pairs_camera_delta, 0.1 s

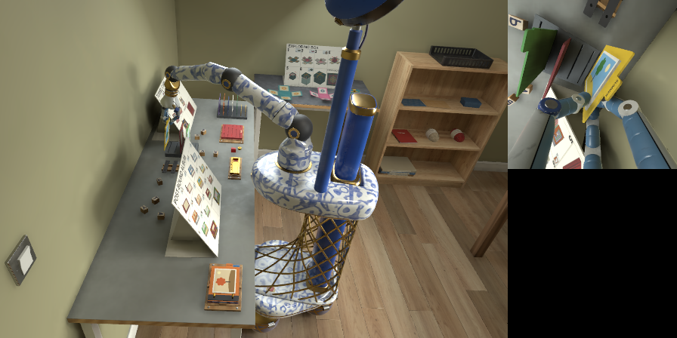R -423 -233 1786, -22 79 57, -97 -19 -12, 0, tips 0 -11 146, 5 4 146, -5 4 146. Base. Camera 1060, 7 -81 -59

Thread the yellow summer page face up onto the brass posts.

position x=+14 y=+13 z=-47 rotation rx=-1.3 ry=+4.4 rz=-2.7 grip=+18 thumb thumb_x=+0 thumb_y=+21 thumb_z=-12 index index_x=-23 index_y=-15 index_z=-19 middle middle_x=+23 middle_y=-14 middle_z=-19 | base forward=+0 left=+0 turn_left=+0.0
